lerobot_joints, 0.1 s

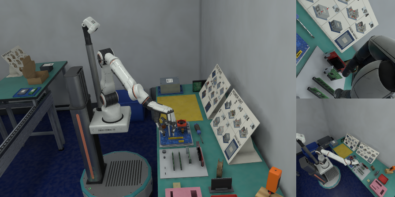R joints 57 7 106 42 37 -108, 488 -484 162, 13 -40 -91, 99 -1 15, 18, tips 21 39 176, 21 94 178, 9 62 105, -14 58 94, -31 56 85. Torso joints 429. Base. Camera 492 -1769 1048, -7 89 -46, 100 3 -9
{"j1.pos": 56.9, "j2.pos": 7.0, "j3.pos": 105.6, "j4.pos": 41.5, "j5.pos": 36.8, "j6.pos": -108.0, "grip.pos": 13, "thumb_x.pos": 21.3, "thumb_y.pos": 39.0, "thumb_z.pos": 176.3, "index_x.pos": 21.2, "index_y.pos": 94.5, "index_z.pos": 178.4, "middle_x.pos": 8.6, "middle_y.pos": 61.6, "middle_z.pos": 105.0, "ring_x.pos": -14.1, "ring_y.pos": 57.5, "ring_z.pos": 93.5, "little_x.pos": -30.7, "little_y.pos": 55.9, "little_z.pos": 84.5, "t1.pos": 429.0, "forward.pos": 0.0, "left.pos": 0.0, "turn_left.pos": 0.0}

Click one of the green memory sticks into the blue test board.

{"j1.pos": 60.2, "j2.pos": 17.5, "j3.pos": 92.9, "j4.pos": 35.3, "j5.pos": 47.1, "j6.pos": -104.2, "grip.pos": 13, "thumb_x.pos": 21.5, "thumb_y.pos": 39.3, "thumb_z.pos": 176.4, "index_x.pos": 20.9, "index_y.pos": 93.7, "index_z.pos": 178.3, "middle_x.pos": 8.7, "middle_y.pos": 61.5, "middle_z.pos": 105.1, "ring_x.pos": -14.2, "ring_y.pos": 57.5, "ring_z.pos": 93.5, "little_x.pos": -30.4, "little_y.pos": 56.0, "little_z.pos": 84.4, "t1.pos": 429.0, "forward.pos": -0.1, "left.pos": 0.0, "turn_left.pos": 0.0}
